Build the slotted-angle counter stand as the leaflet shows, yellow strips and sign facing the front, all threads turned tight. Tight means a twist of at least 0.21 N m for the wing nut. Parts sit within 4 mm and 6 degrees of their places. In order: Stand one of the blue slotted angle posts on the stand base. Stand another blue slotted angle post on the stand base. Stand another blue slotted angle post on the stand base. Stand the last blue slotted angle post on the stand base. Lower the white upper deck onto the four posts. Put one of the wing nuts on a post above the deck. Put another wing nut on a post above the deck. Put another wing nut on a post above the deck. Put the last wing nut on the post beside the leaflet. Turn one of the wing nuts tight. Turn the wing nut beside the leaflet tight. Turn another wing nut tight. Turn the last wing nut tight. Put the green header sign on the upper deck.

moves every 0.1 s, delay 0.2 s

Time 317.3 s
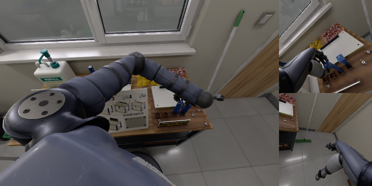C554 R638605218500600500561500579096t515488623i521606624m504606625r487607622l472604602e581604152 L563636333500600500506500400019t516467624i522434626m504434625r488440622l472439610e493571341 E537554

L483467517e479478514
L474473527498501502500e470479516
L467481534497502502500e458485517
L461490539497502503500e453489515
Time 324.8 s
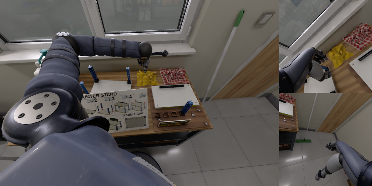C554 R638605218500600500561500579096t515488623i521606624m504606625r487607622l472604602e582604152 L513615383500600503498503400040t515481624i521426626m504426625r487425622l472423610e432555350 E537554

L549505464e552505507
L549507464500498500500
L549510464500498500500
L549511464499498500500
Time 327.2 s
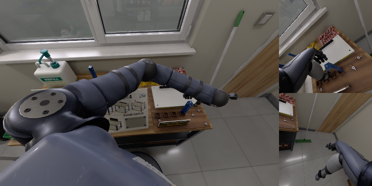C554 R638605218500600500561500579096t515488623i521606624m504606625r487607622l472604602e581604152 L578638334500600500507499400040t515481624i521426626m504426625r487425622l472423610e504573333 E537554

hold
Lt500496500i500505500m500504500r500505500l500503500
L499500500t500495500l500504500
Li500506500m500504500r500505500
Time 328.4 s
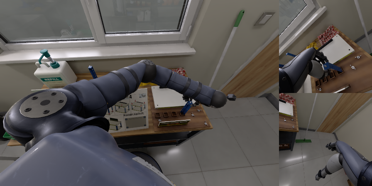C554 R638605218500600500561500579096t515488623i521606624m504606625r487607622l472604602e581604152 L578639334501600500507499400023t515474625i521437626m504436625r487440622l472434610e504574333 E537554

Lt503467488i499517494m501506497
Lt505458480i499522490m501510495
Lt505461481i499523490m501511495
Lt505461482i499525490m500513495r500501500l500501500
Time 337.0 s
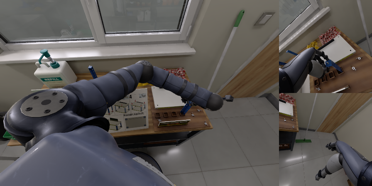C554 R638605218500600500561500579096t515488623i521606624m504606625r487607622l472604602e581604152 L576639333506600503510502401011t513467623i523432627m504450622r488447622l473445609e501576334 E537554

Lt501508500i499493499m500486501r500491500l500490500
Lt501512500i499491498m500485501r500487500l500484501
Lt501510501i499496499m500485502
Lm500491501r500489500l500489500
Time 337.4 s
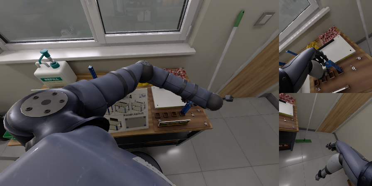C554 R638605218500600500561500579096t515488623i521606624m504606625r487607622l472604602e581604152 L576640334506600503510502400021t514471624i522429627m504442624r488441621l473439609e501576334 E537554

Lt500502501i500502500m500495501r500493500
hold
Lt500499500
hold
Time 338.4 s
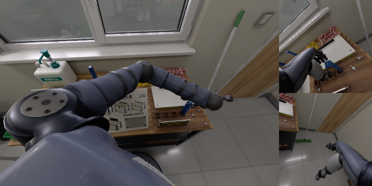C554 R638605218500600500561500579096t515488623i521606624m504606625r487607622l472604602e581604152 L576639334505600502508502400040t515481625i521425625m504426626r488426622l472423609e501576334 E537554

hold
hold
hold
Lt500494500i500505500m500506500r500505500l500505500
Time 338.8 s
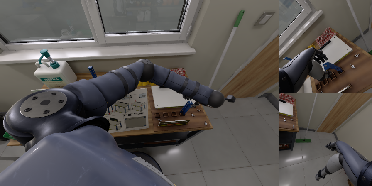C554 R638605218500600500561500579096t515488623i521606624m504606625r487607622l472604602e581604152 L578639335500600500498500400040t515481625i521425625m504426626r488426622l472423609e502574334 E537554

hold
Li500505500m500506500l500505500
Lt500495500i500505500m500506500r500505500l500505500
Lt500496500i500505500m500506500r500505500l500505500
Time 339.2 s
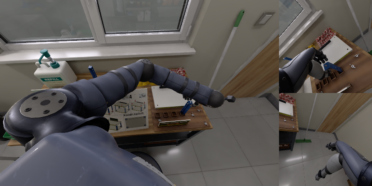C554 R638605218500600500561500579096t515488623i521606624m504606625r487607622l472604602e581604152 L578639335500600500498500400030t515476625i521430625m504431626r488430621l472427609e502574334 E537554

Lt500496500i500505500m500506500r500505500l500505500
Lt499500500i500506500m500501500r500505500l500505500
Li500505500m500500499r500505500l500505500
Lt500497499i500501500m500503499r500507500l500507500
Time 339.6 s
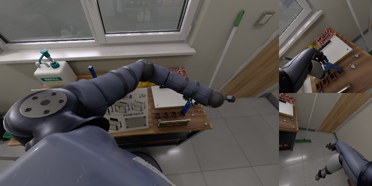C554 R638605218500600500561500579096t515488623i521606624m504606625r487607622l472604602e581604152 L578639335500600500498500400023t515473625i521435626m504436626r488435622l472433609e502574334 E537554

Lt501491498i499501499m500504499
Lt502487497i499503498m500505499
Lt501487497i499505498
Lt501489497
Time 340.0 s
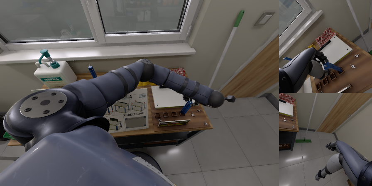C554 R638605218500600500561500579096t515488623i521606624m504606625r487607622l472604602e581604152 L578639335500600500498500400022t515473624i521436626m504436626r488442622l472440609e502574334 E537554

Lm500505498
hold
Lt500490498
hold
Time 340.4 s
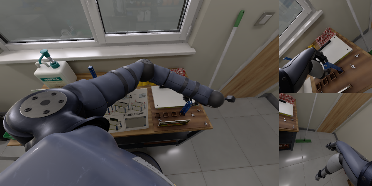C554 R638605218500600500561500579096t515488623i521606624m504606625r487607622l472604602e581604152 L578639335500600500498500400021t516472624i521436625m504437626r488443622l472441609e502574334 E537554

Lt500482495i500510497m500507497
Lt502472490i500515495m501510496
L500500500t502469488i500517494
Lm501511496
Li499517494
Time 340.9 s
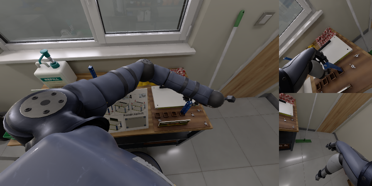C554 R638605218500600500561500579096t515488623i521606624m504606625r487607622l472604602e581604152 L578639335500600500498500400019t516471624i521436625m504437626r488443622l472441609e502574334 E537554

Lm500512495
hold
L500498500
L500493500
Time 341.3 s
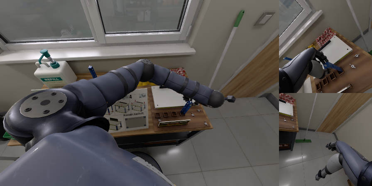C554 R638605218500600500561500579096t515488623i521606624m504606625r487607622l472604602e581604152 L578639335500600500498500400019t516470624i521436625m504436626r488443622l472441609e502574334 E537554

L499485500500501500500
L497476502
L492469506500504501500
L485467511499508502500
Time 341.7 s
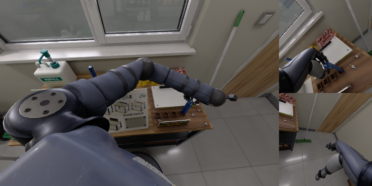C554 R638605218500600500561500579096t515488623i521606624m504606625r487607622l472604602e581604152 L577635335500600500497500400019t516470624i521436625m504436626r488443622l472441609e501573335 E537554

L476468519499513502500e468477524
L468472526499518502500e453477528
L462474531498521503500e446478526
L458476532498523504500e439480522
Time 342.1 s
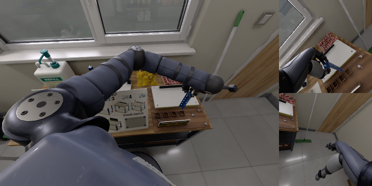C554 R638606218500600500561500579096t515488623i521606624m504606625r487607622l472604602e581604152 L570621341498600500482499402019t516470624i521436625m504436626r488443622l472441609e493566342 E537554

L457478531498523504500e438482516
L455482528499523503500e437484510
L452487524499523503500
L448492520499524504500
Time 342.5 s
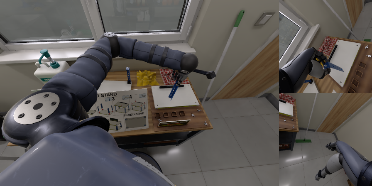C554 R638606218500600500561500579096t515488623i521606624m504606625r487607622l472604602e581604152 L550611356492600499447495415019t516470624i521436625m504436626r488443622l472441609e461555353 E537554

L446496517500524504500
L445499514500523504500t501471488
L444502510500523504500
L444504506501524504500
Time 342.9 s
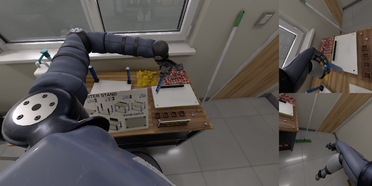C554 R638605218500600500561500579096t515488623i521606624m504606625r487607622l472604602e581604152 L530609363487599503424492435019t516470624i521436625m504436626r488443622l472441609e440553352 E537554

L444508501501524504500
L445511496502523504500
L445513493502523503500
L446515491502523503500
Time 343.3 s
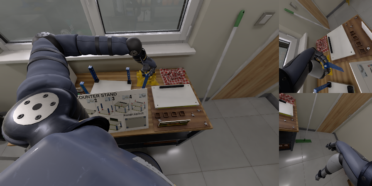C554 R638605218500600500561500579096t515488623i521606624m504606625r487607622l472604602e581604152 L506611365484598509407488465019t515470624i521436625m504436626r488443622l472441609e415553343 E537554

L451516492502521503500t502471489m501513494
L460518493501517503500
L472519495501512502500
L484519497500507501500
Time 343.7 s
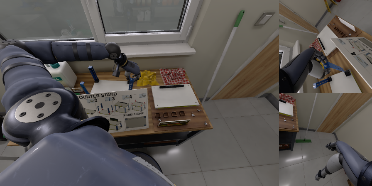C554 R638605218500600500561500579096t515488623i521606624m504606625r487607622l472604602e581604152 L482619362484597518401484497019t515470624i521436625m504436626r488443622l472441609e394551327 E537554

L493515499500503501500
L499510500500501501500
L500506500
hold
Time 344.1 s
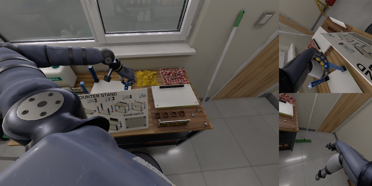C554 R638605218500600500561500579096t515488623i521606624m504606625r487607622l472604602e581604152 L477625361484597520401483504019t515470624i521436625m505436626r488443622l472441609e392551324 E537554

hold
hold
L501502499501501500500
L502506498
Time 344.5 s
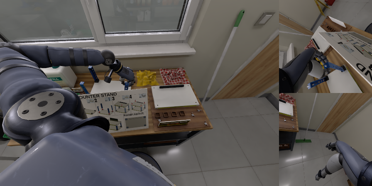C554 R638605218500600500561500579096t515488623i521606624m504606625r487607622l472604602e581604152 L477627361484597519402483504019t515470624i521436625m505436626r488443622l472441609e393552325 E537554

L503509497501502500500
L504509496
L505507494
L505504494500500499500
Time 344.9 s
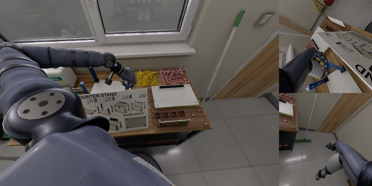C554 R638605218500600500561500579096t515488623i521606624m504606625r487607622l472604602e581604152 L478629360485597521402483506019t515470624i521436625m505436626r488443622l472441609e393552326 E537554

L501501498497500497500
L497499503494500495500
L491498510492500493500
L488498514491500492500
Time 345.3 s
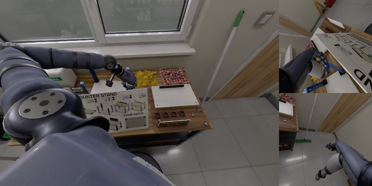C554 R638605218500600500561500579096t515488623i521606624m504606625r487607622l472604602e581604152 L480631359487598518401486506019t515470624i521436625m505436626r488443622l472441609e394553326 E537554

L486499516491500491500
L487500515491500491500
L490501511493500493500
L494503507495500496500
